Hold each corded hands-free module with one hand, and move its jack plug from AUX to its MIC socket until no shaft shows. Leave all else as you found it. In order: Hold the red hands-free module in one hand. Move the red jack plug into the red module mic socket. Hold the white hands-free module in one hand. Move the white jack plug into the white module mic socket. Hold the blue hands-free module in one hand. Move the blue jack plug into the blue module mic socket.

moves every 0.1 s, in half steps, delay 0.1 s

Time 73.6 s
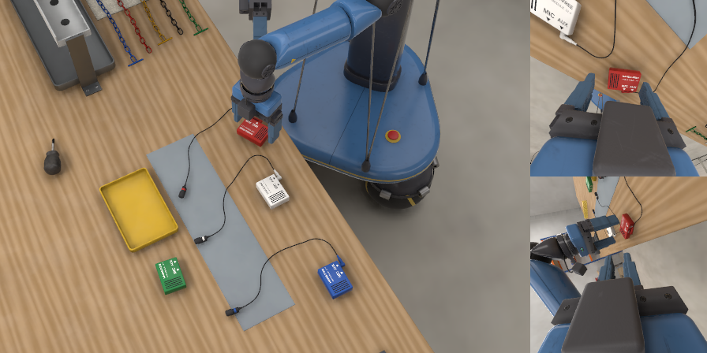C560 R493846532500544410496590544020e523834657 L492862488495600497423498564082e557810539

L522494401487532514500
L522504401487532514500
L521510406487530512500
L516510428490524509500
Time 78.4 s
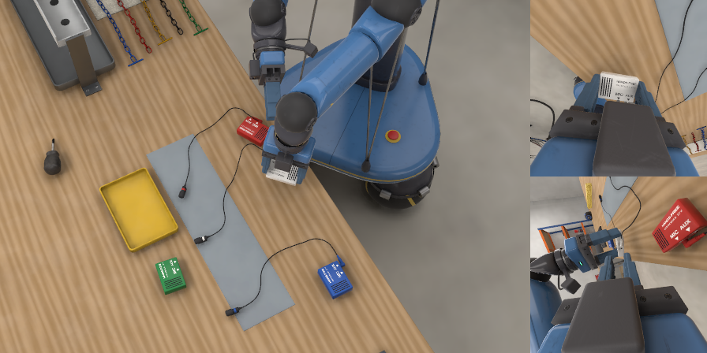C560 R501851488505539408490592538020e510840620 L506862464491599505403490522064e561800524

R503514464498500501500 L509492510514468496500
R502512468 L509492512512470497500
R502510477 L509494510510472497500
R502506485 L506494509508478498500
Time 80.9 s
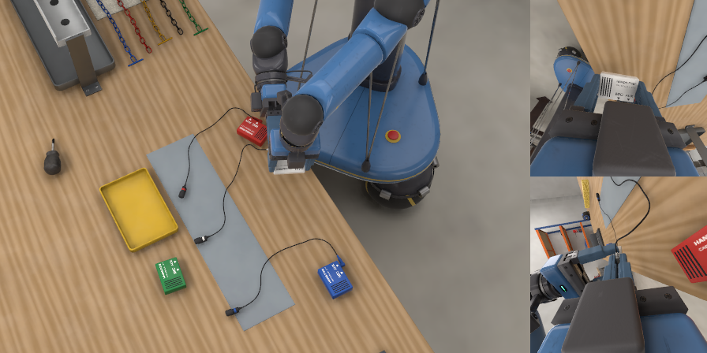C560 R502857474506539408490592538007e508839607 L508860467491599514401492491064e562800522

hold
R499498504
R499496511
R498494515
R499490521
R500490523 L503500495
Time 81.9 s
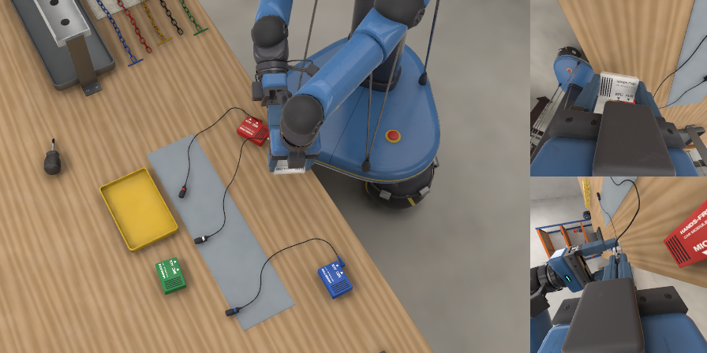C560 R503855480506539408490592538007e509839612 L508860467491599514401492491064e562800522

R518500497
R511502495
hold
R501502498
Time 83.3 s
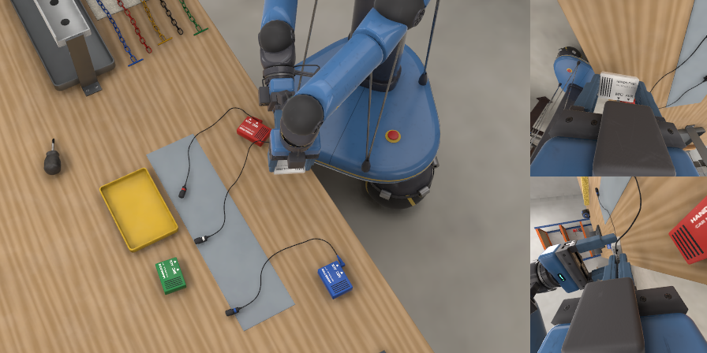C560 R506856477506539408490592538007e509839610 L508860467491599514401492491064e562800522

R501502496
hold
R499500498
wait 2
R500502494
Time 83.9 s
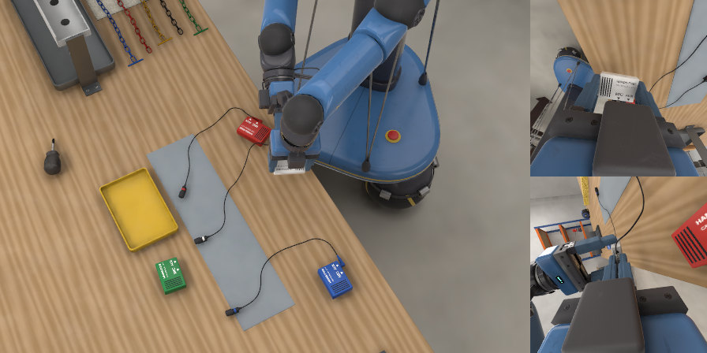C560 R506857476506539408490592538007e509839609 L508860467491599514401492491064e562800523

R501506487
R502506485
R500506485
R500508484
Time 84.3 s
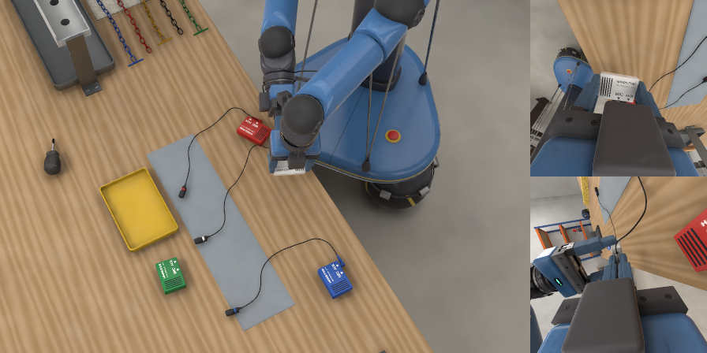C560 R506857474506539408490592538007e509839607 L508860467491599513401492491064e562800522

R501508481
hold
hold
hold
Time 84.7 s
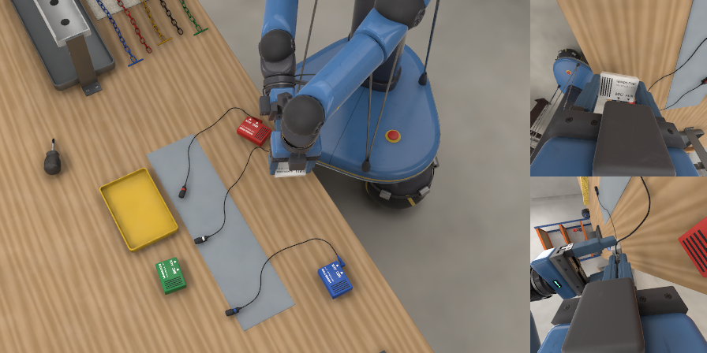C560 R506858472506538408490592537007e509838606 L509861466491599512401492490064e563800522

R498500501
R499496511502500499510
R498496509500500500508
hold
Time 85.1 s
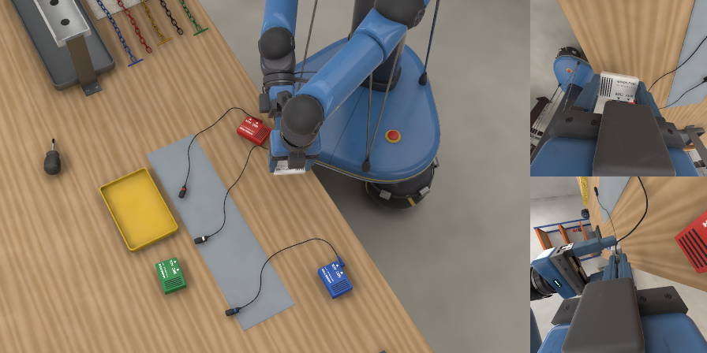C560 R506857474506538408490592538007e509839608 L508860467491599514401492491064e562800522

hold
R500500500
hold
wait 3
R501498504
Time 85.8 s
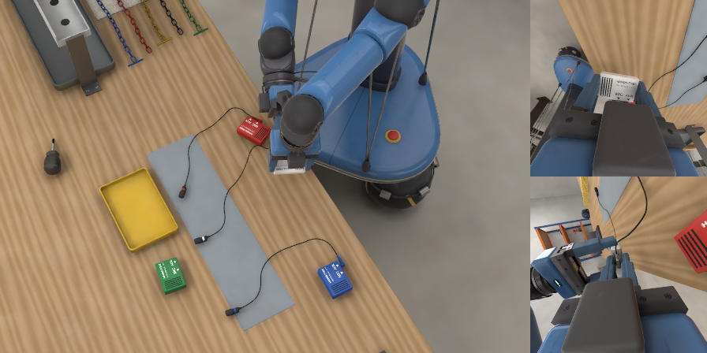C560 R506857474506538408490592538015e509839608 L508860467491599514401492491064e562800522

R502498508498500501485
hold
hold
hold
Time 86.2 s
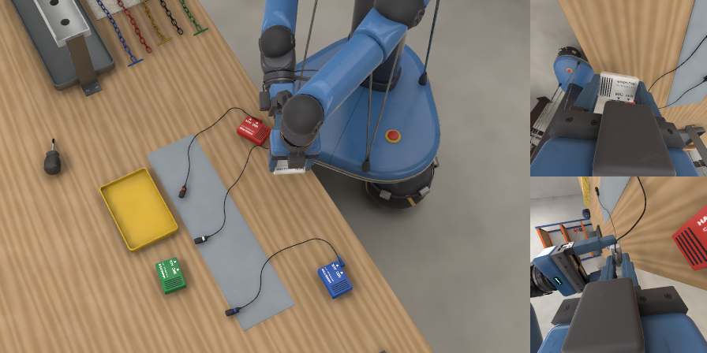C560 R506857475506538408489592537011e509839609 L508860467491599514401492491064e562800522

hold
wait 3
R501500498
R500502494
R502504491
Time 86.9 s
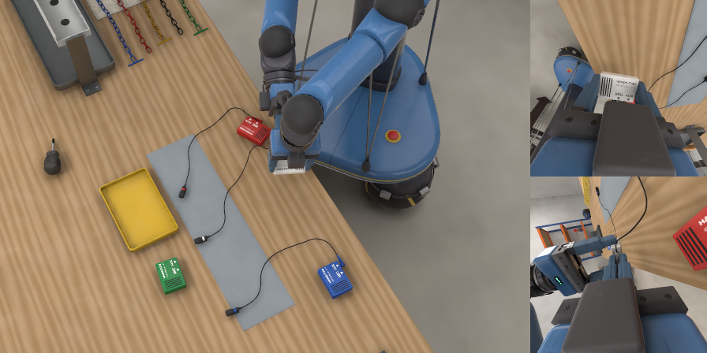C560 R506857475506538408490592537007e509839609 L508860467491599514401492491064e562800523

R501504489
R501504487
R501504487
R499504490
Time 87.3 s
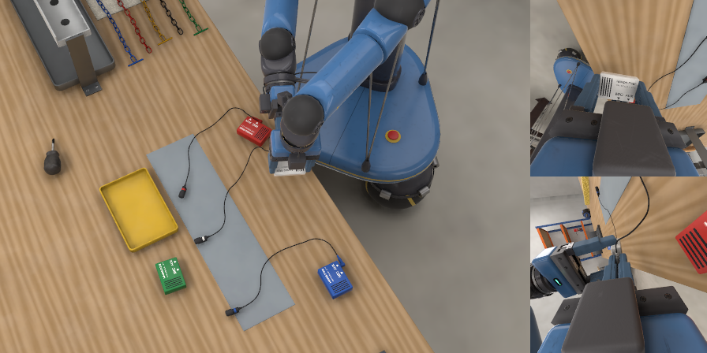C560 R506858473506537407490592537007e509839607 L509861466491599512401492491064e563800522

hold
hold
R498500501
R498498507502500501513
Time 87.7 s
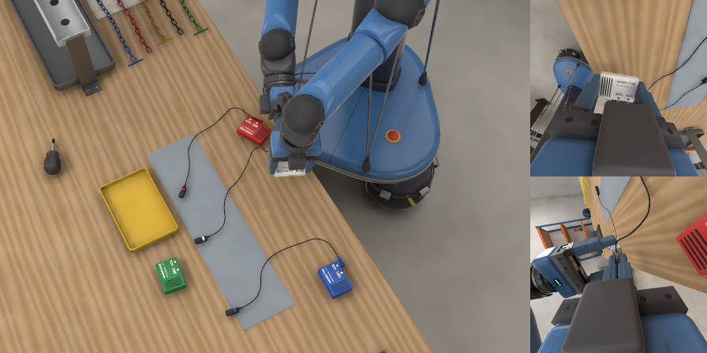C560 R506858473506537407490592537007e509839607 L508861466491599512401492490064e562800522

R500496506
R501498502500500500500
hold
hold
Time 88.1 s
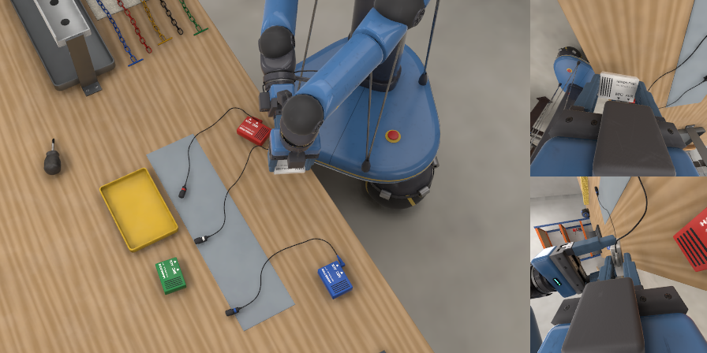C560 R506857474506538408489592538020e509839608 L508860467491599514401492491064e562800523

hold
R499494511
R498488525
R496480549 L500498500498504501500
R495472567 L498500499496508501500
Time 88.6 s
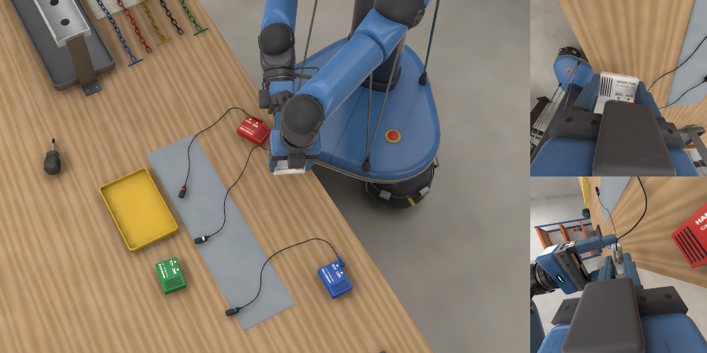C560 R506856478506538408489592538020e509840613 L508860467491599514401492491064e562800523

R493466583 L495502497494516502500
R493464584 L494502493492522502500
R495472567 L491504490490528503500
R497482544 L491506488488532503500
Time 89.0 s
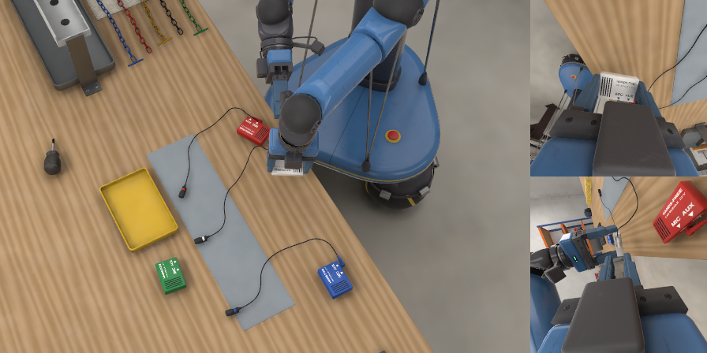C560 R505848496506538408489592537020e511841629 L507861466492599510401491506064e561799523

R497490521 L491506488486532504500
L491506490486532504500
L491506488488534503500
L491506488488534503500
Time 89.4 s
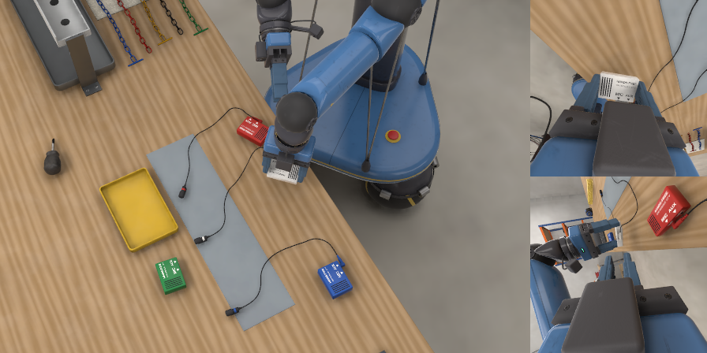C560 R504847500506538408489592537020e511841631 L505862464491600504405490528064e561800524

L489504490487534505500
L489506490487534505500
L491504490486532504500
L491504490486532504500
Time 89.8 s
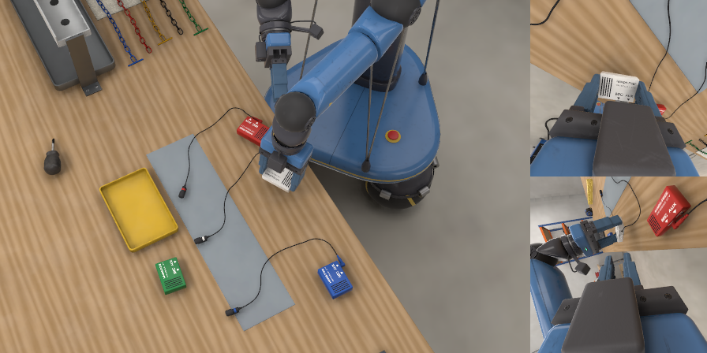C560 R504847500506538408489592537020e511841631 L503864461488599497416491553064e561801525

L489506490488534503500
L489506488488534503500
L489504490488532503500
L490506492488528503500
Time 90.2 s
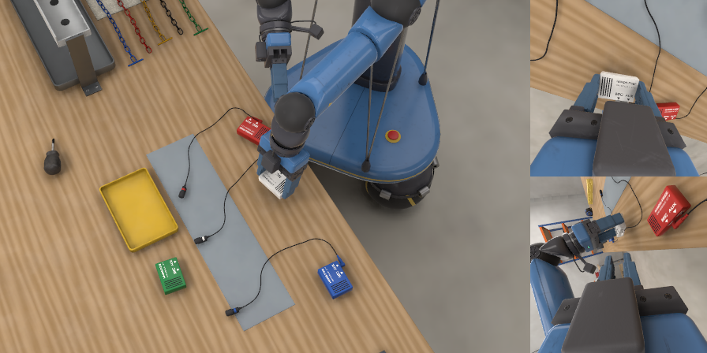C560 R504847500506538408489592537020e511841631 L500865459483598491435496576064e561802525

L492512492490524503500
L495520495492518502500
L497520497496510501500
L500520500498506501500
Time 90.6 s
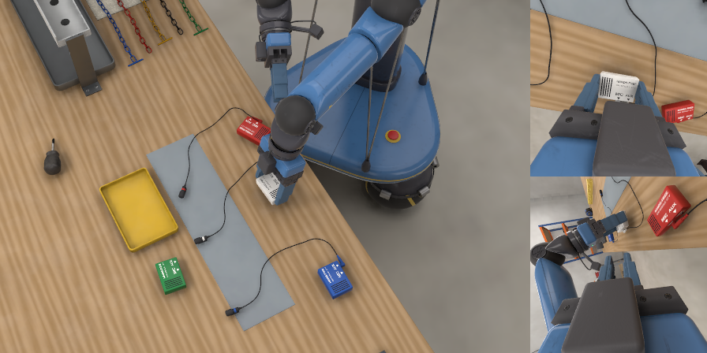C560 R504847500506538408489592537020e511841631 L499868457480597488448500585064e561803526

L499514498
L500510500
hold
hold
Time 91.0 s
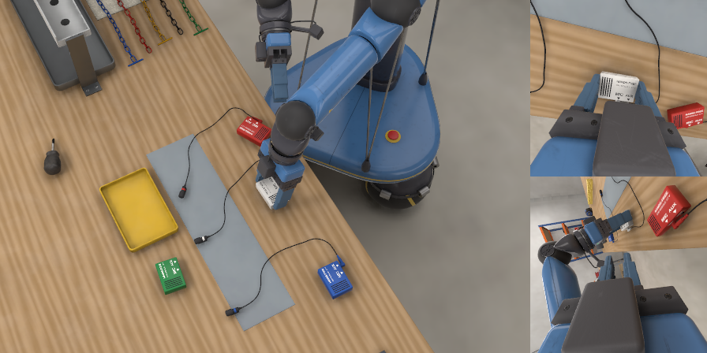C560 R504847500506538408489592537020e511841631 L499872457479597487450501587064e561802525

L500500500500500500518
hold
hold
hold
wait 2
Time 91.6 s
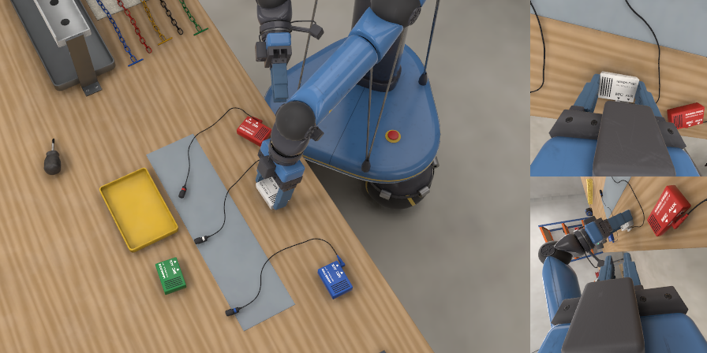C560 R504847500506538408489592537020e511841631 L499872457479597488450500587064e561802525

hold
hold
hold
hold
R499500490500496500500 L501490502
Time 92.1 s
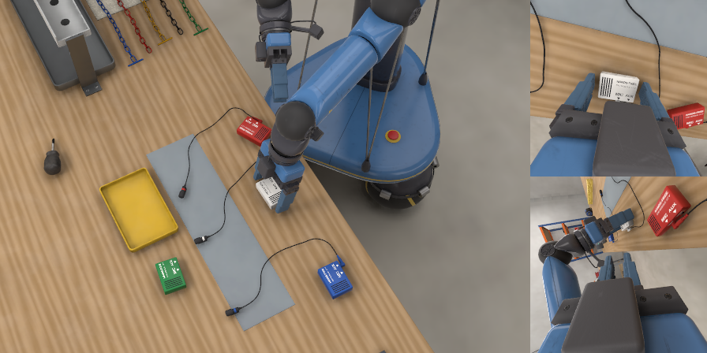C560 R504847500506538408489592537020e511841631 L499872457479597488450501587082e561802525

R499498473501490502500 L500480500
R497496455503480503500 L501470498
R494496439503472505500 L506464490499500502500
R494496431504470507500 L516468473496500507500
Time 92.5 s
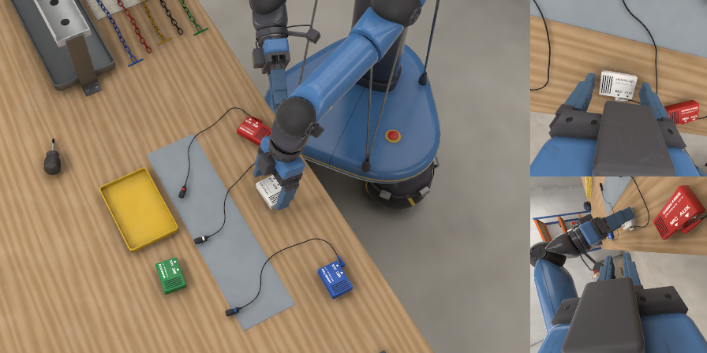C560 R504847494513539409485592537020e510841624 L499868457479597487450501587082e561803526

R496494429506468507500 L525474454495502512500
R494494429506468507500 L535482437492502517500
R494494431504468507500 L541490427489502520500
R495494433503466505500 L543494427489504521500
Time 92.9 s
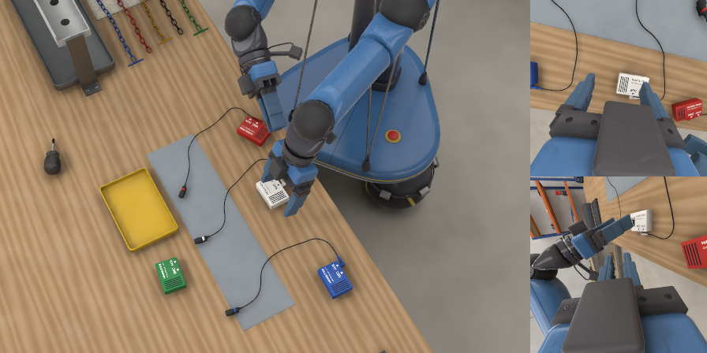C560 R502846476535544417470589534020e502835598 L505862445469593482451500587082e569804521

R492494432505466505500 L538492432491504519500
R492494432506468507500 L528494449491502515500
R493494434504468507500 L519496468494500508500
R492494438504470507500 L509498485497500503500
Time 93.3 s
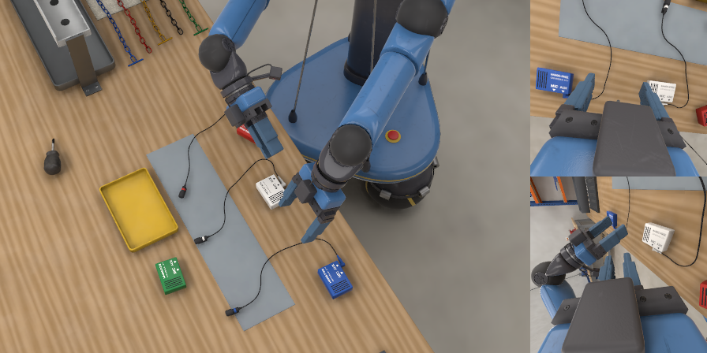C560 R501845463551548428459587529020e495826580 L512861433458588478453500588082e574802517

R492494444503474505500
R493498456503480505500 L501498502
R496498470503486503500
R498498486502492501500
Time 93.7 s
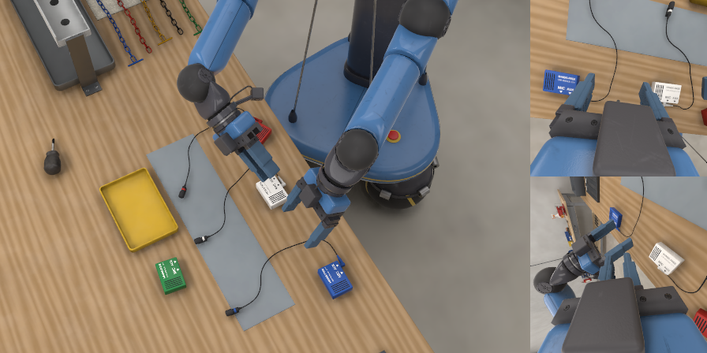C560 R499844450562551441451584521020e488808560 L513860431457587477453500588082e574801516

hold
hold
hold
hold
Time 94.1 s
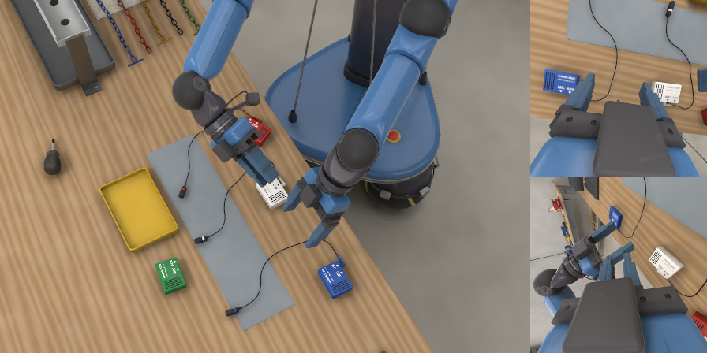C560 R499843448564552444449584520020e486802556 L513860431457587477453500588082e575801516

R502500499e502508499 Le500508500
Re502512501
hold
Re501514502 Le500512500
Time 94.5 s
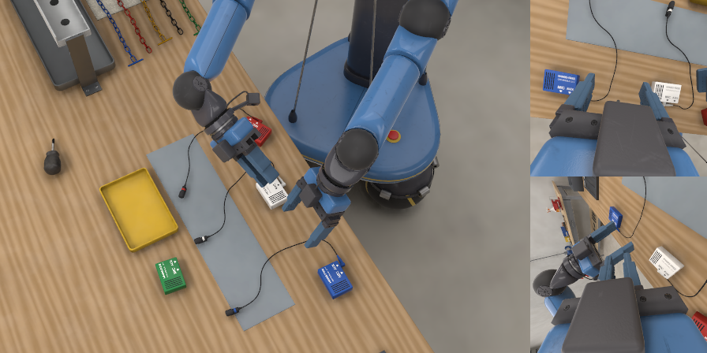C560 R499843448564552444449584521020e487804556 L513860431457587477453500588082e575803516

R501498502e501522502 Le500520500
Re501526502 L501498502e500524500
R500496500e500524500 L500496500e500524500
Re500528500 Le500526500
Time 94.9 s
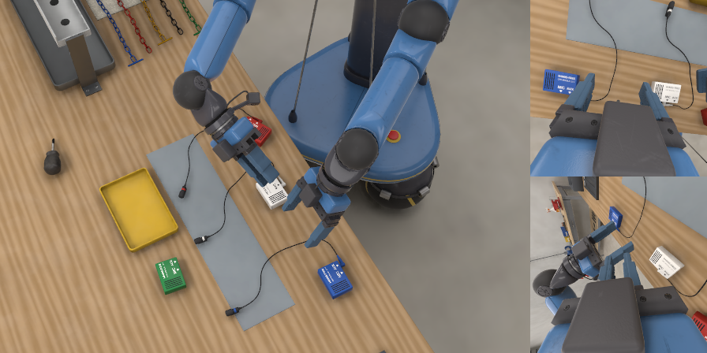C560 R499843448564552444449584520020e487809557 L513860431457587477453500588082e575808516

Re500530500 Le499528498
Re499532498 Le499530498
Re499532498 Le499532498
Re499534498 Le499532496
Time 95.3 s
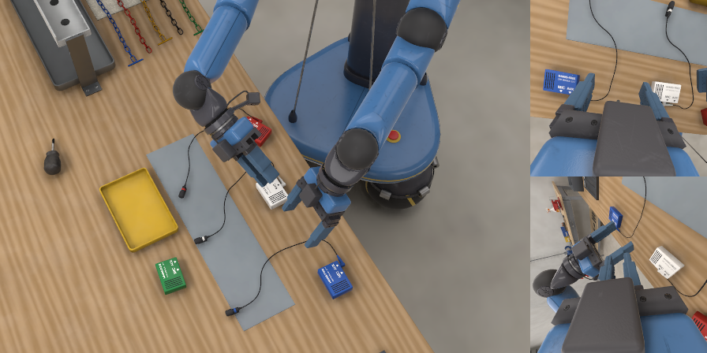C560 R499843448564553444449584521020e487816557 L513860431457587477453500588082e575815516

Re499534496 Le499532496
Re499532496 Le499532496
R500498500e498530494 Le498530494
Re498530494 Le498530494
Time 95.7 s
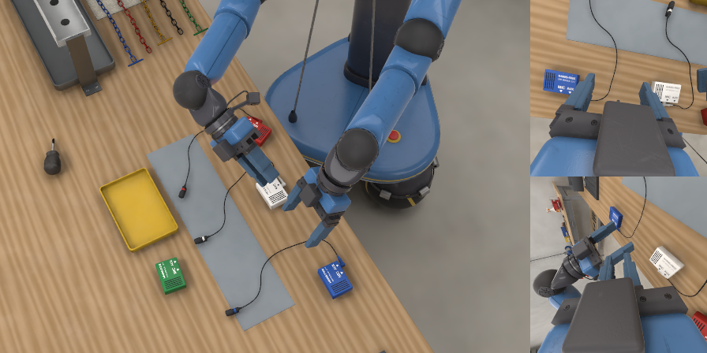C560 R499843448564552444449584521020e487823556 L513860431457587476453500588082e574822515

Re498530494 Le498530494
Re498530494 Le497528495
Re498528492 Le496528493
Re498528492 Le496528493
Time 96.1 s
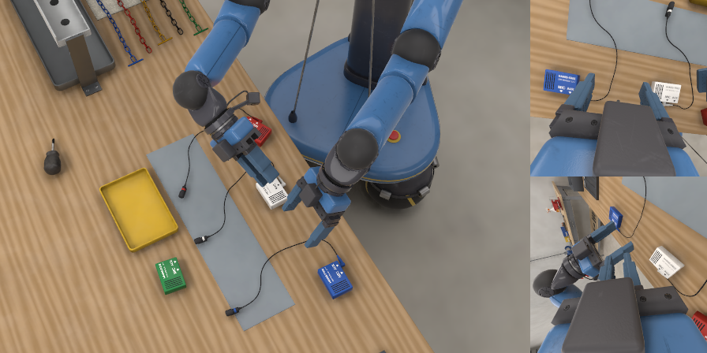C560 R499843448564552444449584521020e486828555 L513860431457587477453500588082e574827514

Re498528492 Le496526493
Re498526492 Le496526493
Re498526492 Le496524493
Re498524492 Le496524493
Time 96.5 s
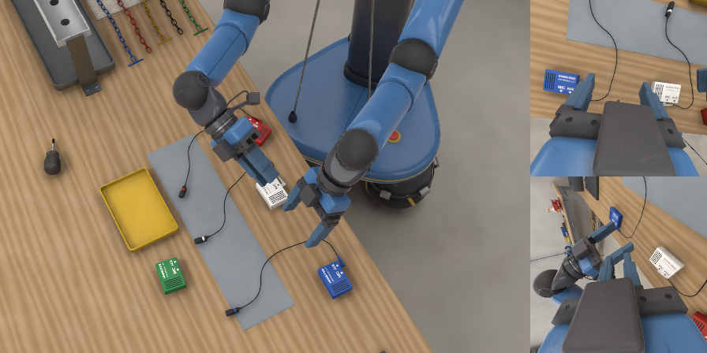C560 R499843448564553444449584521020e486836553 L513860431457587476453500588082e573834513

Re498524492 Le496522493
Re497522490 Le496522493
R500500500e497522490 Le496522491
Re497524490 Le496522491
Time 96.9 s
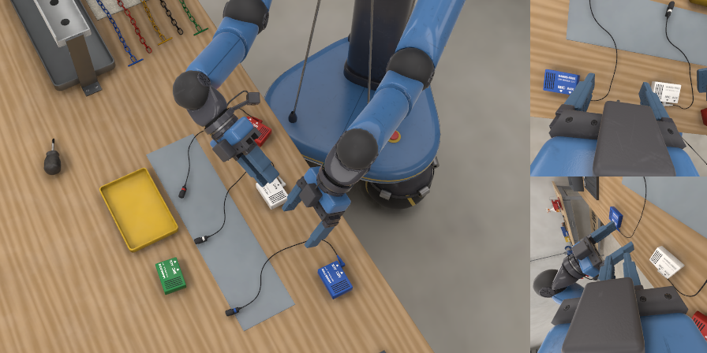C560 R499843448564552444449584521020e485840552 L513860431457587476453500588082e572838511

Re497522490 Le496522491
Re497520490 L500500500e496518493
Re498516492 Le498514494
Re498512494 Le498512494
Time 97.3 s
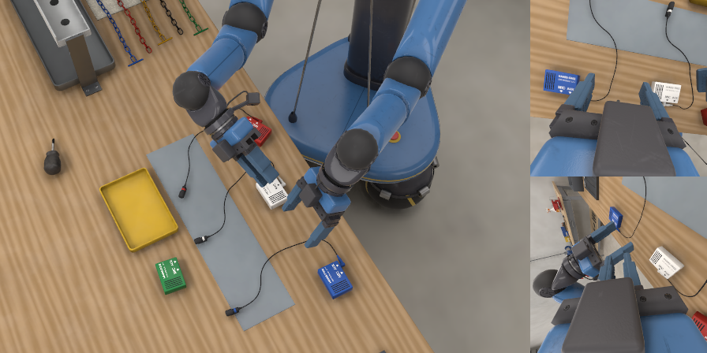C560 R499843448564552444449584521020e484846550 L513860431457587477453500588082e571844509

hold
R501502502e499508496 Le499508498
Re499508496
L501502502
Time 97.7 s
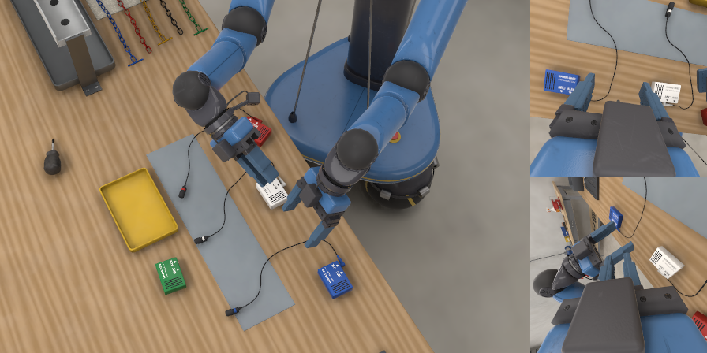C560 R499843448564552444449584520020e484847549 L513860431457587476453500588082e571845509

hold
hold
hold
R500500500 L509500485499500502500
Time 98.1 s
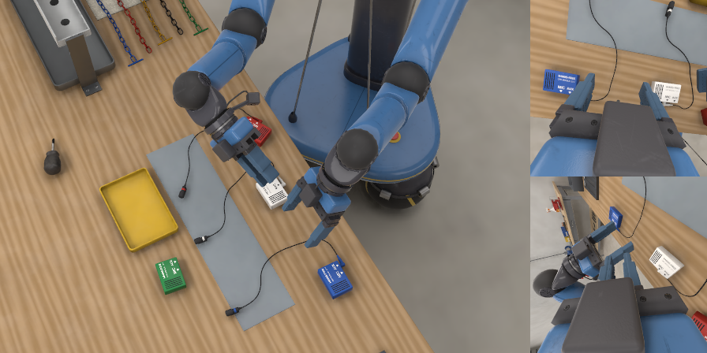C560 R499843448564552444449584520020e484848549 L513860431457587477453500588082e571845508

L519502468498500507500
L533502446495502512500
L545504428493502514500
L550504421493502514500
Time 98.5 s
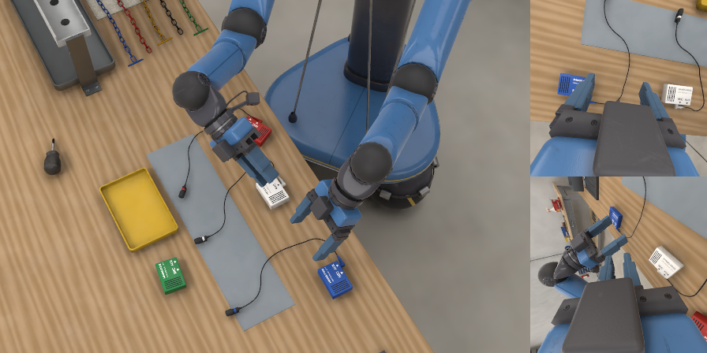C560 R499843448564552444449584520020e484848549 L519861420450583475454499589082e577841504

L548502423491502515500
L538500440493500512500
L525500460496500507500
L511500480497500503500
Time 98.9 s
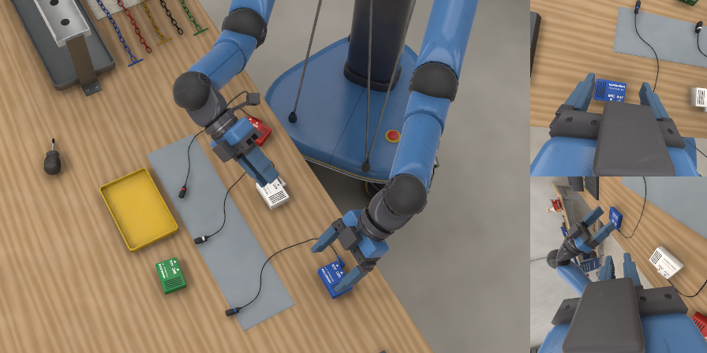C560 R499843448564552444449584520020e484848549 L527862408443577472455499589082e583834499

hold
hold
hold
L500508500
